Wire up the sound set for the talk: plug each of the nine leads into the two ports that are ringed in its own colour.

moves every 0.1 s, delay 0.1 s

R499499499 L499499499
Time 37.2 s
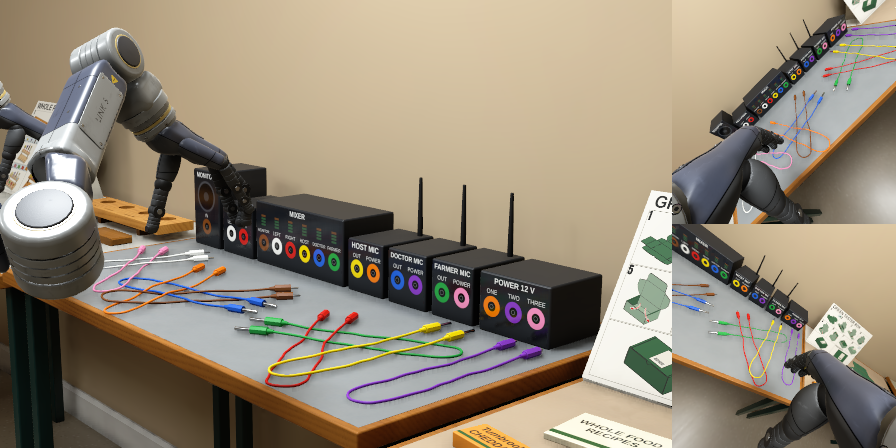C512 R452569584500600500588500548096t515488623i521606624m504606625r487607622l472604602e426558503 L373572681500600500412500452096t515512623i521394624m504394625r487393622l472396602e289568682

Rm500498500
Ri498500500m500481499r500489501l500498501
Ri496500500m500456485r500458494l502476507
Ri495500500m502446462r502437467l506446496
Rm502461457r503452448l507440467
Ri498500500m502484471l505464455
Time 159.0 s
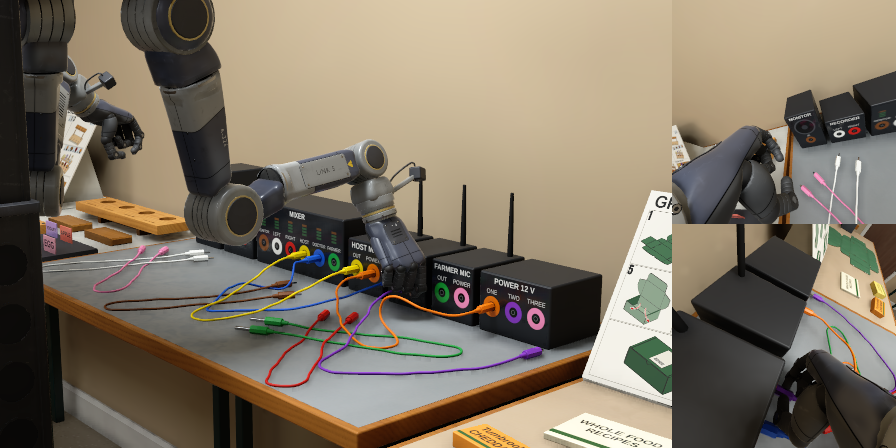C512 R528621681499594534552530420000t517536606i519557608m506545563r490543556l478542551e458575633 L393576782525597503452515414011t517472606i517434608m506457574r490460566l479461560e367579700

R508498507499508502500
R509497509499508501500
R510497510499506500500
R510497509500503500500
hold
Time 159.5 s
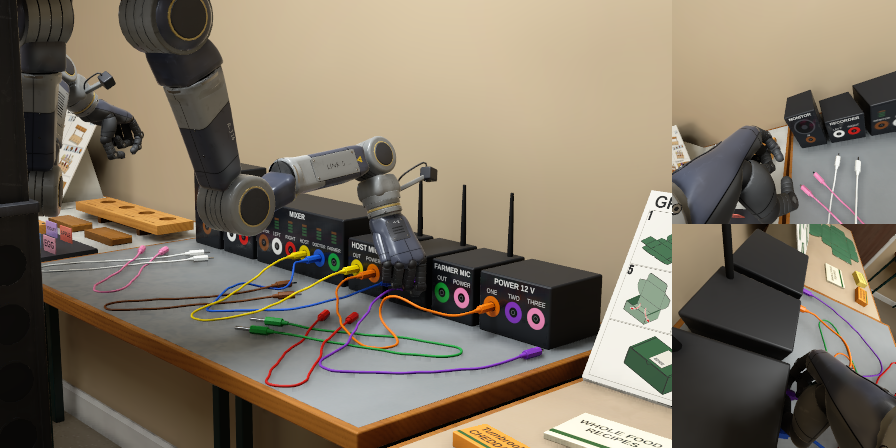C512 R529621682500595531540528413000t514536605i518558608m506545563r490543556l478542551e462573637 L393576782525597503452515414011t517472606i517434608m506457574r490460566l479461560e367579700

hold
R503499503
R500499499500500500500t506518489i504481487
R500500499t502506497i501493497
Rt499500500i500501500
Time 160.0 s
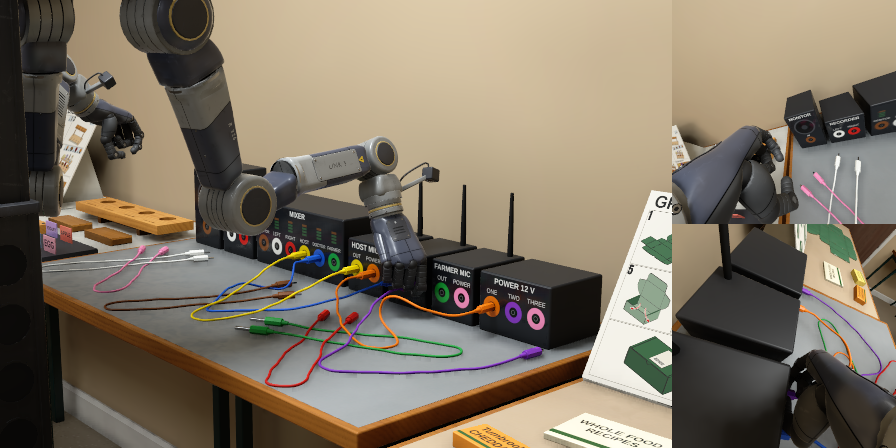C512 R529620682500595531539529413000t514536606i519558608m506545563r490543556l478542551e461573637 L393576782525597503452515413011t517472606i517434608m506457574r490460566l479461560e367579700

Rt500498500i500502500
Rt500497500i500503500
Rt500496500i499503500
Rt502495500i499505499m500499505r500498504l500498504
Rt503497501i499503500m500498507r500499504l500499503
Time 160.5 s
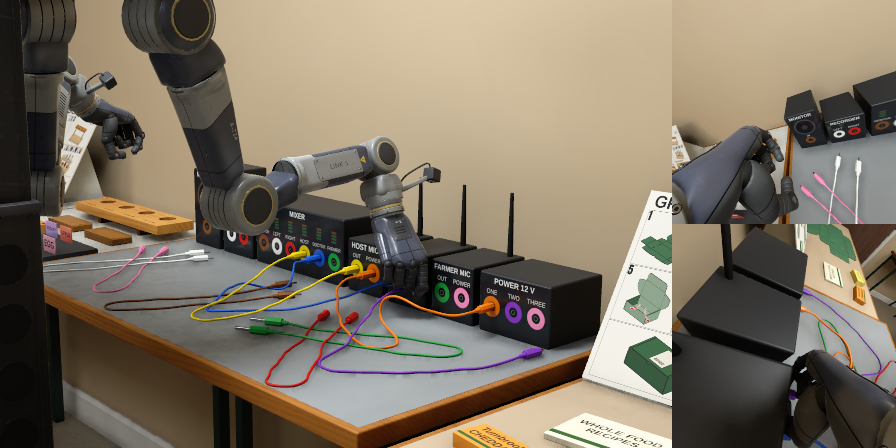C512 R530621683500595531539528413006t513532605i518562608m506544563r490543556l478542551e462573637 L393576783525597503452515413011t517472606i517434608m506457574r490460566l479461560e367579700

R499498498t504497501i500503500m500499507r500498507l501498505
R498496497m500500506r500499504l501500503
R497493497m500501504r500501503l500500503
R494487495m500501503r500500502l500500502e500501495
R491481491r500499503
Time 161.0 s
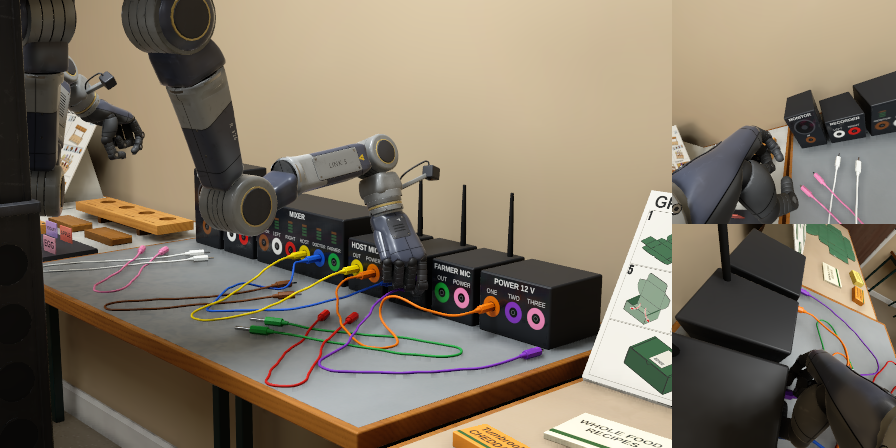C512 R529618682500595531539528413011t517528606i518566608m506543573r490542563l478540557e461574636 L393576783525597503452515414011t517472606i517434608m506457574r490460566l479461560e367579700

R488477482l501500501
R487477473499499499500l501500501
R491479462498498498500
R498482453497497497500l500499501
R509487446496497497500
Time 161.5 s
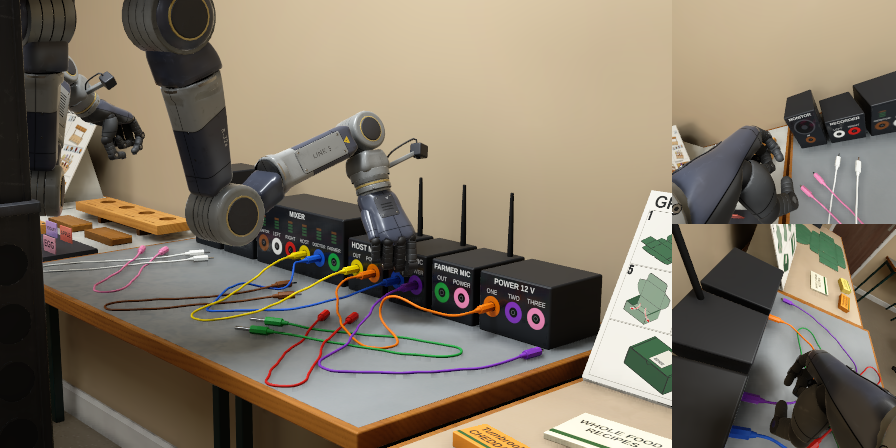C512 R524607668502596529542526413012t517528606i518566608m506544574r490540566l479540559e454577627 L393576783525597503452515414011t517472606i517434608m506457574r490460566l479461560e367579700

R518491443495496496500
R526495444494496495500
R532498447494496494500
R537502451495495494500
R540507455495495494500
